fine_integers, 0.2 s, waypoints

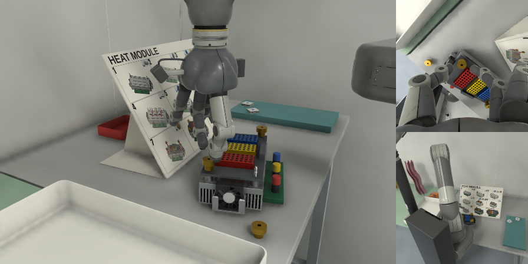R 337 298 123, 0 0 -100, 93 -37 0, 36, tips 0 -31 175, 30 122 160, 0 29 178, -30 122 160. Base. Camera -67 699 361, 69 -64 -35, -68 -73 0
33734,29783,12345,-26017,-17593,3,3619,0,-3060,17528,3034,12185,15955,0,2889,17776,-3034,12184,15957,0,0,0

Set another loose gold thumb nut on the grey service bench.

33739,29803,10330,-26026,-17577,20,3629,0,-3071,17523,3034,12544,15602,0,2862,17767,-3034,12544,15602,-1,9,-1
